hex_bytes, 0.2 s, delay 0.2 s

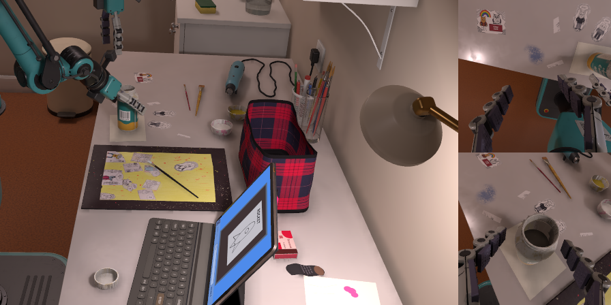R -216 782 1462, 40 71 58, 82 0 -57, 95. L -290 683 1644, 0 100 0, 52 0 -86, 80. Camera 859, 5 53 85, 100 -9 0

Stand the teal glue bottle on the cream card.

8D67FA6B37F78077F60D28008008008008008004FB
